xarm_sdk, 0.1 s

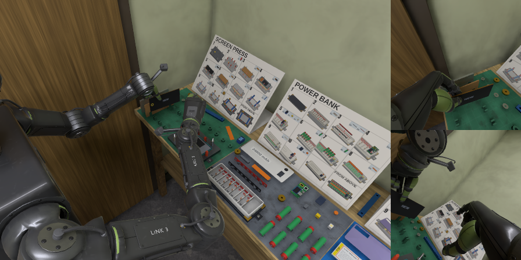R 635 95 186, 62 44 -65, 47 46 76, 58, tips 15 -3 124, 14 97 125, 6 43 74, -10 41 66, -22 39 60. L 604 301 128, 45 -8 -89, -9 -100 4, 0, tips 15 -41 124, 23 -53 125, 7 -54 125, -10 -40 60, -21 -40 55. Base. Camera 116 -487 862, 47 52 -72, 75 -66 1
right.set_servo_cartesian([634.9, 94.9, 185.7, 130.6, 4.8, 129.0])
right.set_gripper_position(517)
right.move_thumb(15.1, -3.4, 124.4)
right.move_index(14.4, 96.8, 125.4)
right.move_middle(6.3, 43.4, 74.1)
right.move_ring(-10.1, 40.5, 65.7)
right.move_little(-21.6, 39.3, 59.6)
left.set_servo_cartesian([603.7, 300.6, 128.2, 177.3, -27.4, -3.9])
left.set_gripper_position(0)
left.move_thumb(14.8, -40.5, 124.2)
left.move_index(23.3, -53.2, 125.3)
left.move_middle(7.0, -53.5, 124.9)
left.move_ring(-9.9, -39.8, 60.5)
left.move_little(-21.2, -39.6, 54.7)
base.move(0.0, 0.0, 0.0)

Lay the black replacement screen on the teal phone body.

right.set_servo_cartesian([635.2, 94.7, 185.5, 130.6, 4.8, 129.0])
right.set_gripper_position(514)
right.move_thumb(15.3, -3.3, 124.4)
right.move_index(14.5, 96.6, 125.4)
right.move_middle(6.3, 43.5, 73.8)
right.move_ring(-10.1, 40.7, 65.7)
right.move_little(-21.4, 39.3, 59.7)
left.set_servo_cartesian([615.7, 275.1, 144.8, 169.6, -25.4, -8.5])
left.move_thumb(16.7, -54.8, 118.5)
left.move_index(21.7, -45.7, 122.4)
left.move_middle(5.7, -47.5, 122.2)
left.move_ring(-9.9, -40.9, 58.1)
left.move_little(-21.2, -40.6, 53.3)
base.move(-0.1, 0.0, 0.0)
